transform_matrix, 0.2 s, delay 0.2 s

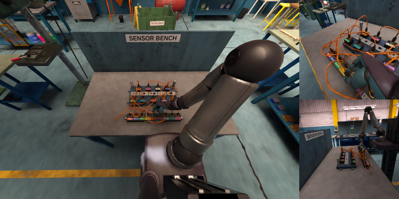R 306 117 102, -45 47 -76, 84 51 -18, 3, tips 15 34 124, 16 59 125, 6 45 63, -10 43 56, -22 42 51. Base. Head 0 57. Camera 12 153 763, 54 0 -84, 0 -100 0
matrix: -0.300 0.842 -0.448 0.306 0.723 0.507 0.469 0.117 0.622 -0.183 -0.762 0.102; gripper: 0.003; thumb: 0.015 0.034 0.124; index: 0.016 0.059 0.125; middle: 0.006 0.045 0.063; ring: -0.010 0.043 0.056; little: -0.022 0.042 0.051
base: 0.000 0.000 0.000
head: 0.000 1.000

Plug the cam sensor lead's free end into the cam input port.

matrix: -0.291 0.845 -0.449 0.331 0.719 0.502 0.481 0.114 0.631 -0.183 -0.754 0.076; gripper: 0.000; thumb: 0.016 0.043 0.121; index: 0.018 0.048 0.121; ring: -0.011 0.043 0.056
